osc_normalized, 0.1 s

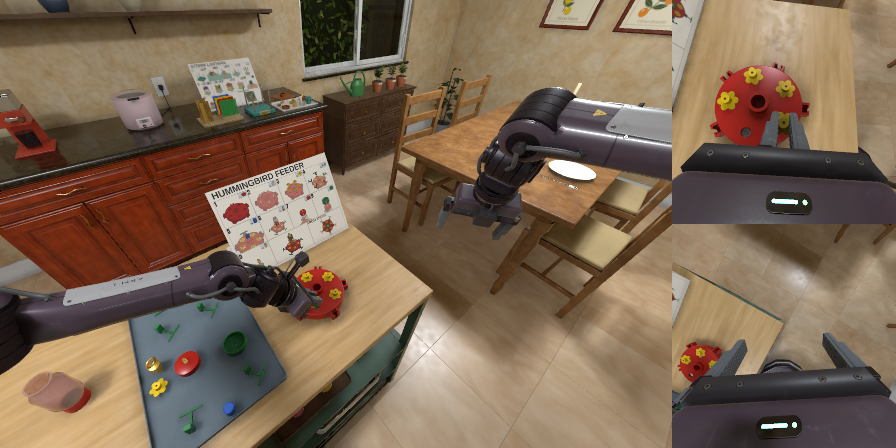R 549 -341 283, 27 -11 -96, -38 -92 -1, 110. L 519 23 79, 34 -50 -80, -83 -56 0, 14. Base. Camera 140 -7 679, 75 -5 -66, -7 -100 0

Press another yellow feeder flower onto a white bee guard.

[0.000, 0.000, 0.000, 0.000, 0.000, 0.000, -1.00, 0.003, -0.002, -0.006, 0.000, 0.000, 0.000, 0.84, 0.000, 0.000, 0.000]
